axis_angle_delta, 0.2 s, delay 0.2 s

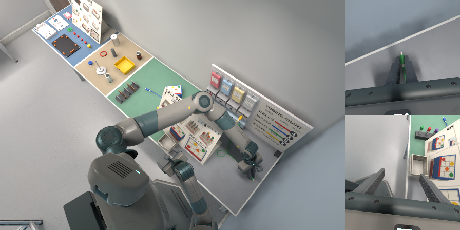R 250 182 963, -10 62 -77, 97 23 5, 104. L 610 -147 866, 1 -39 -92, -100 -1 0, 13. Camera 190 -171 2148, 17 42 -89, 85 -52 -8

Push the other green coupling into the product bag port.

right position: 0.0 0.0 0.0; rotation: -0.83 0.55 -0.14 0.1
left position: 0.0 0.2 1.2; rotation: 0.02 -0.19 0.98 1.0; gripper: 0.0
